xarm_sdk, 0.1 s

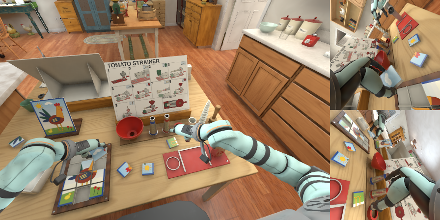R 390 -152 162, 34 0 -94, 60 77 22, 46, tips 12 -1 105, 13 79 105, 5 37 62. L 413 185 127, 23 0 -97, -44 89 -10, 31, tips 12 -10 104, 13 -69 105, 5 -38 53. Base. Camera 102 -19 644, 67 -17 -72, -23 -97 1
right.set_servo_cartesian([389.7, -152.4, 161.6, 166.9, 15.3, 138.2])
right.set_gripper_position(487)
right.move_thumb(12.3, -0.9, 104.6)
right.move_index(12.5, 79.1, 105.3)
right.move_middle(5.2, 36.7, 62.1)
left.set_servo_cartesian([412.9, 185.4, 127.4, -173.9, 12.1, -152.3])
left.set_gripper_position(329)
left.move_thumb(12.4, -9.6, 104.2)
left.move_index(12.7, -69.1, 105.3)
left.move_middle(5.2, -37.6, 52.5)
base.move(0.0, 0.0, 0.0)

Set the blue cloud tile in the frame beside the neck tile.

right.set_servo_cartesian([389.6, -152.3, 161.5, 167.0, 15.3, 138.3])
right.set_gripper_position(482)
right.move_thumb(12.3, -0.8, 104.6)
right.move_index(12.5, 79.3, 105.2)
right.move_middle(5.2, 36.7, 62.2)
left.set_servo_cartesian([441.2, 222.7, 95.9, -178.0, 7.4, -165.0])
left.set_gripper_position(171)
left.move_thumb(11.9, -21.5, 103.2)
left.move_index(13.6, -58.9, 104.6)
left.move_middle(5.2, -37.6, 52.4)
base.move(0.2, 0.0, 0.0)
